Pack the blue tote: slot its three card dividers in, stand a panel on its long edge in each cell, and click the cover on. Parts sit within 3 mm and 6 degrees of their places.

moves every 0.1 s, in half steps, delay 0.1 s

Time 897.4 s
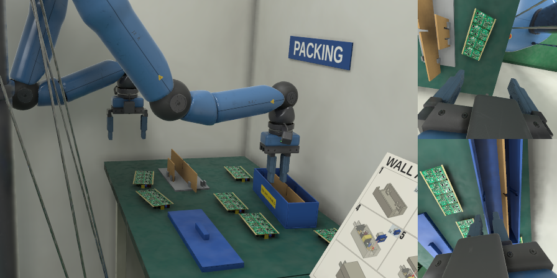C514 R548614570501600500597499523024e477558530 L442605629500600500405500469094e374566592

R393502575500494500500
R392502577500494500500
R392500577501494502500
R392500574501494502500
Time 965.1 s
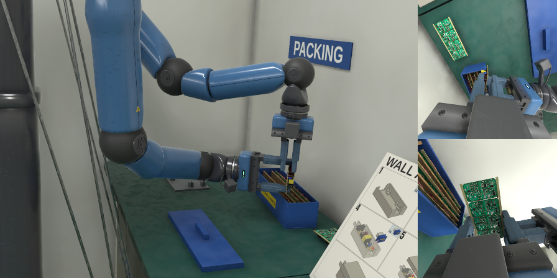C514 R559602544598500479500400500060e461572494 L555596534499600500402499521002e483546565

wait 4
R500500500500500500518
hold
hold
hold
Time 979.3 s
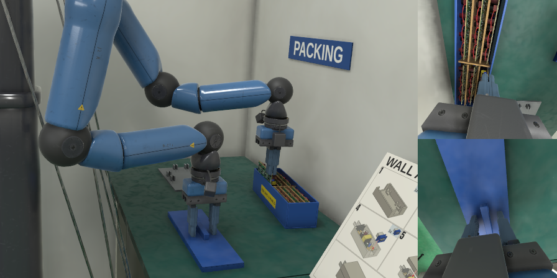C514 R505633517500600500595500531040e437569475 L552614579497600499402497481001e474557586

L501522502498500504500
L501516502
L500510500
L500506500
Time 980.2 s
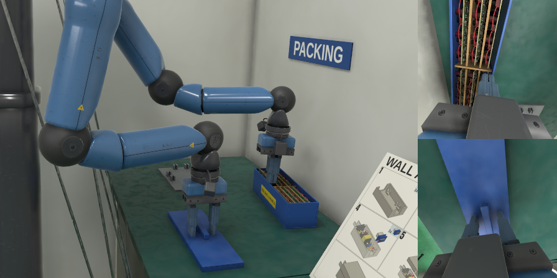C514 R505633517500600500595500531040e437569475 L552619579496600498402495481001e475556587

hold
L497500500
hold
hold
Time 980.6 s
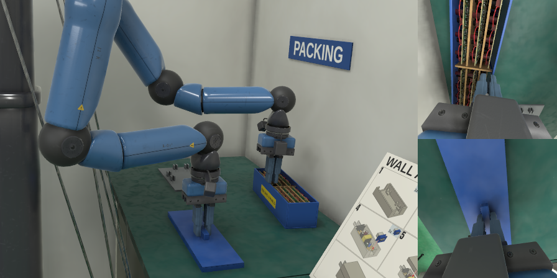C514 R505633517500600500595500531013e437569475 L552619579496600498402495481008e475557587

hold
R500496500
R500488500
R500474503
R512444514500502500500
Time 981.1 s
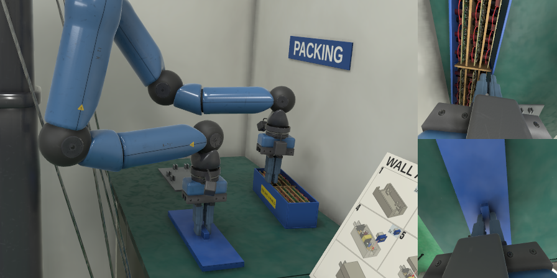C514 R505631517500600500595500531013e437569475 L552619579496600498402495481008e475557587

R528416529 L500498500
R552414553500502500500 L500492500
R573430577500504500500 L500480500500500500540
R588458591500506503500 L493456504500498500540
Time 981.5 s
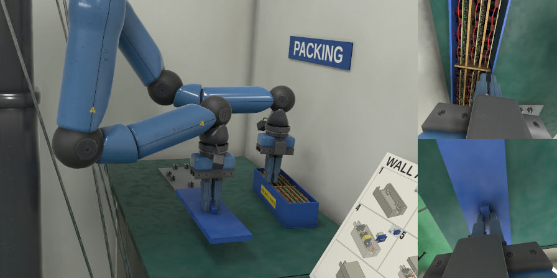C514 R513615526501600500596499529013e451572484 L552617579496600498402495481008e475557587

R592484595501506502500 L478436509500498500540
R590496594502506499500 L445438516502496499540
R590498594502506499500 L409450524503492497531
R589496595502504499500 L386480531503490497500
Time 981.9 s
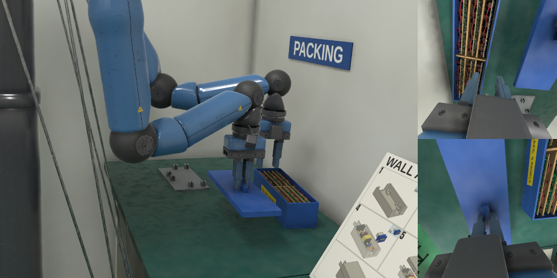C514 R533611547499600500597501525013e474570501 L544605581497600499402497478051e464563588

R589496595500504497500 L379510535500490497500
R590500594500506497500 L387532532502490499500
R586500589502506499500 L408540525502492499500
R568500568 L444532515500494500500
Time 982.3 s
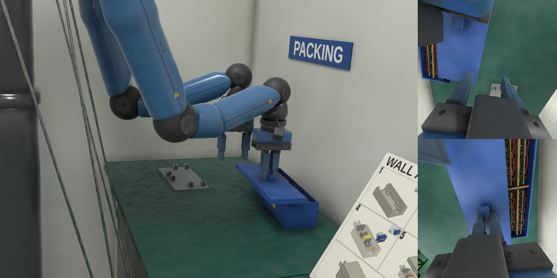C514 R552611567500600499598501521013e494559519 L519608588500600500404500471060e440571590

R545500545502502499500 L476516505
R523500523 L493506501
R508500506
hold
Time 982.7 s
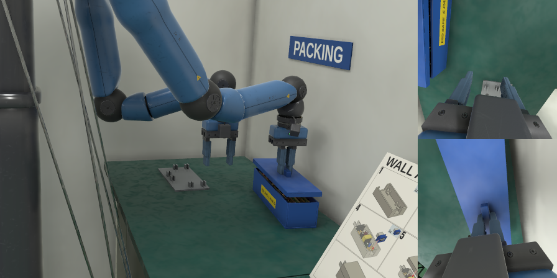C514 R561611576500600500598500520013e500553524 L514611590500600500405500469060e436571591

hold
hold
hold
hold
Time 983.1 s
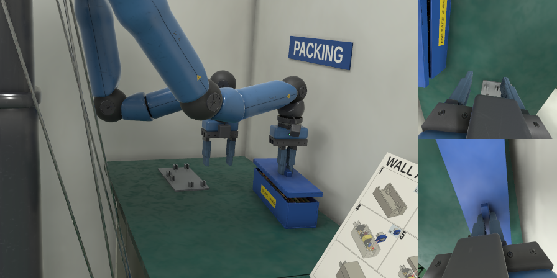C514 R561611576500600500598500520013e500553524 L514611590500600500405500469060e437571591

R499502498
R499504498
R498506501
R498510501
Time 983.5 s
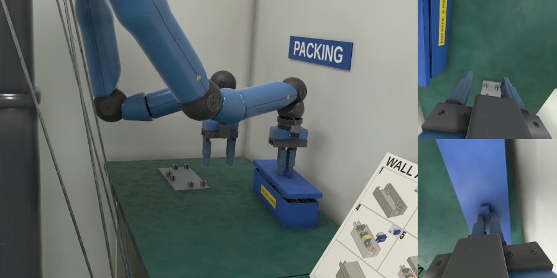C514 R561612576500600500598500520013e500553524 L514611590500600500405500469060e437571591

R500514500
R499516498
R500514500
R500512500
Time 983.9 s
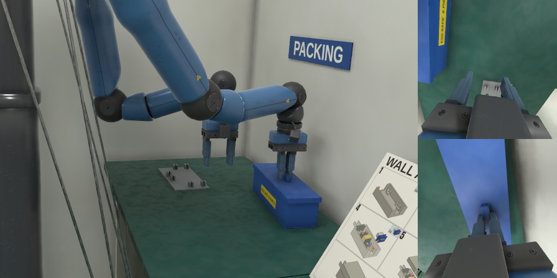C514 R561616576500600500598500520013e500553524 L514611590500600500405500469060e437571591

R500512500
R500512500
R500512500
R499518498
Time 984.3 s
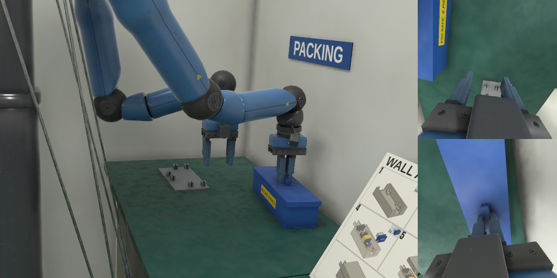C514 R561617576500600500598500520013e500553525 L514611589500600500405500469060e437571591

R499524498
R499528498
R499534498
R500534500
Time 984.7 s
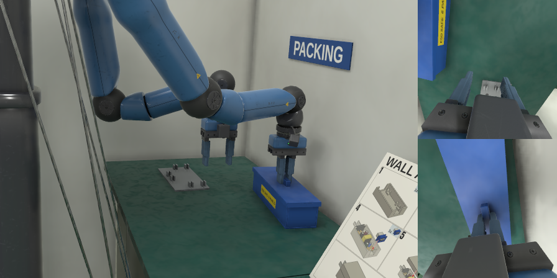C514 R561618576500600500598500520013e501552525 L513611589500600500405500469060e436571590

hold
R500532500 L505502503
R500528500
R500520500
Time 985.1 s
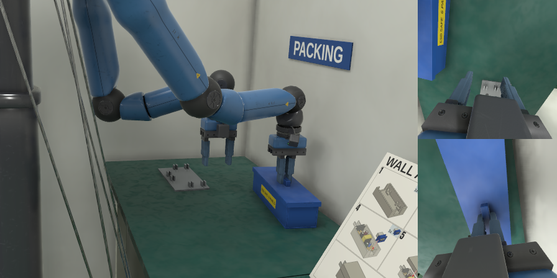C514 R561618576500600500598500520013e501552525 L513611589500600500405500469060e436571591

R500510500
R500504500
R500500500
R500496500
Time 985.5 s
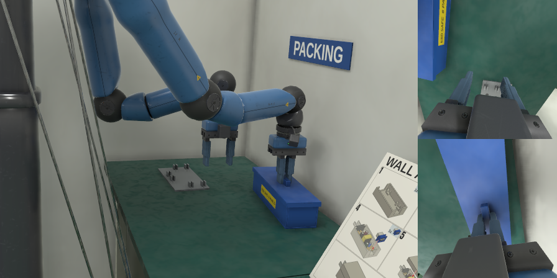C514 R561618576500600500598500520013e500553524 L514611590500600500405500469060e437571591

R500492500
hold
hold
hold
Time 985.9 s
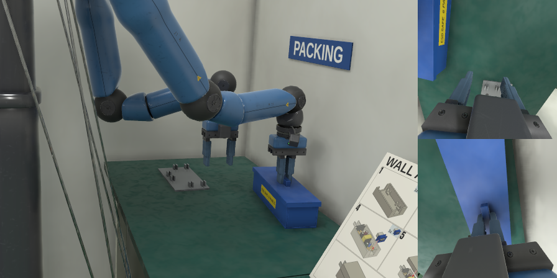C514 R561618576500600500598500520013e500553524 L514611590500600500405499469060e437571591

R498494501
R497498500500500500523
hold
hold
hold
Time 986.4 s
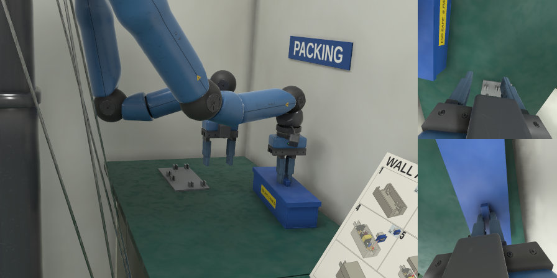C514 R561618576500600500598500520013e500553524 L514611590500600500405500469060e437571591

hold
hold
R499500498
R500490500
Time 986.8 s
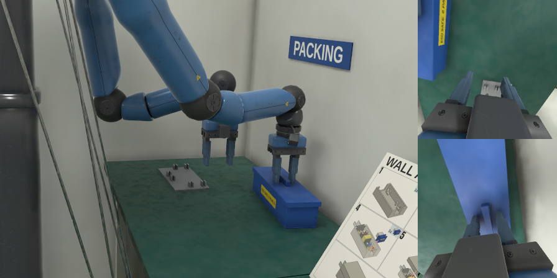C514 R560617576500600500598500520036e500553524 L514611590500600500405500469060e436571591

R499476498500500500540
R495448497500500500540
R485424495500500500540
R465422491500500500540
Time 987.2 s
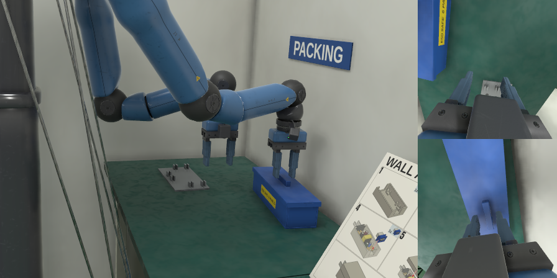C514 R560609576500600500598500520046e498554523 L514611590500600500405499469060e436571591

R447436485500502500527
R447462485
R461486489498500501500
R479500494
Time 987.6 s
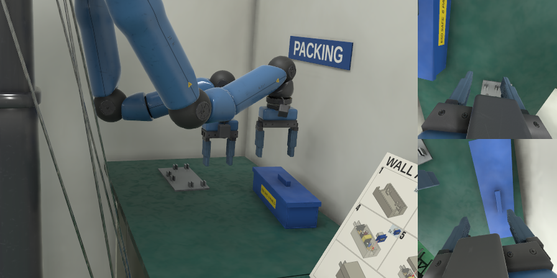C514 R550597573501600500598499519080e492559520 L514611590500600500405500469060e436571591

R493502498
hold
hold
hold
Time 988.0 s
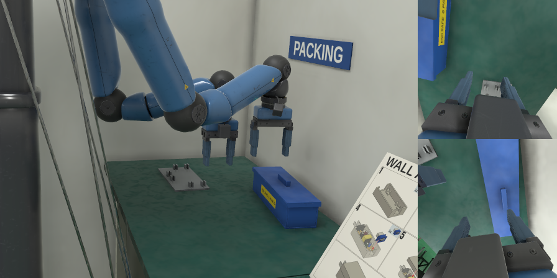C514 R548598572500600500598500519080e492559520 L514611590500600500405500469060e436571591

hold
hold
hold
hold
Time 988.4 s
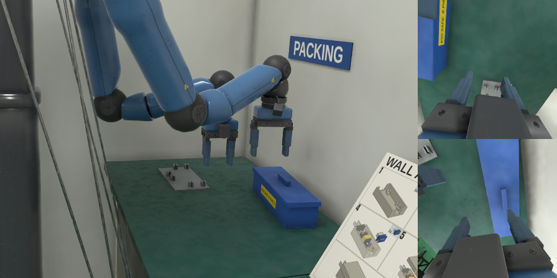C514 R548598572500600500598500519080e492559520 L514611590500600500405500469060e436571591

hold
hold
hold
hold
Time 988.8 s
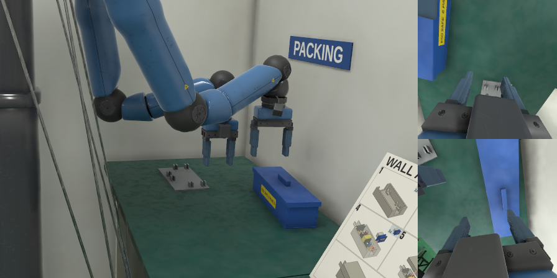C514 R548598572500600500598500519080e492559520 L514611590500600500405500469060e436571591

hold
hold
hold
hold
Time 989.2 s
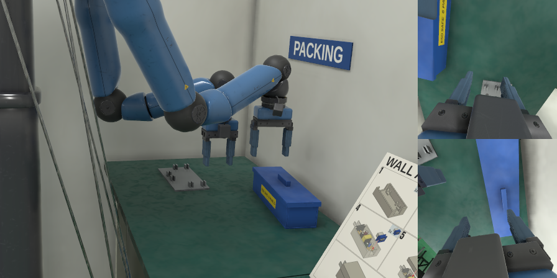C514 R548598572500600500598500519080e492559520 L514611590500600500405500469060e436571591

done
